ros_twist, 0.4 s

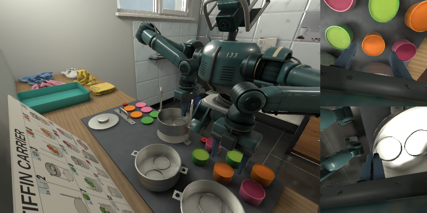R 335 1 87, -1 1 -100, 100 2 -1, 3. L 449 262 82, -1 -1 -100, -1 100 -1, 71. Base. Camera 815 368 433, -59 -66 -47, -75 66 1

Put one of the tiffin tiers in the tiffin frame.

right_twist: {linear: {x: 0.000, y: 0.000, z: -0.073}, angular: {x: 0.00, y: 0.00, z: 0.00}}
right_gripper: {position: 0.000}
left_twist: {linear: {x: 0.001, y: 0.000, z: -0.004}, angular: {x: 0.02, y: -0.01, z: 0.00}}
left_gripper: {position: 0.071}
cmd_vel: {linear: {x: 0.000, y: 0.000}, angular: {z: 0.000}}
